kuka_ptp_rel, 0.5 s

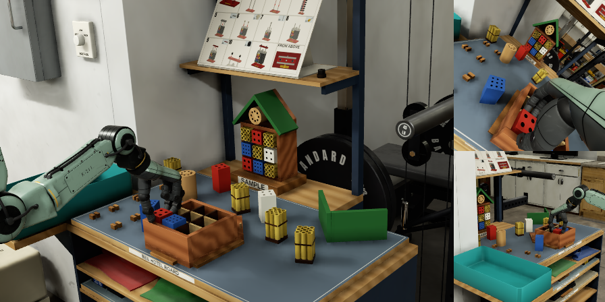R joints -2 -2 108 -5 -69 6, 568 17 821, 0 -2 -100, 100 -8 0, 43, tips 19 23 149, 31 85 150, 8 85 150, -14 52 68. Torso joints 687. Base. Camera -445 -1082 1473, 72 61 -32, 63 -77 -6

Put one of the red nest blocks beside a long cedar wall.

PTP_REL {A1 2.66, A2 2.57, A3 0.39, A4 1.77, A5 -2.83, A6 -2.89}
GRIP(62.0)
SET_thumb({thumb_x -0.1, thumb_y -8.8, thumb_z 0.2})
SET_index({index_x 0.1, index_y 11.2, index_z 0.2})
SET_middle({middle_x 0.1, middle_y 11.6, middle_z 0.3})
SET_ring({ring_x 0.0, ring_y -1.2, ring_z 6.3})
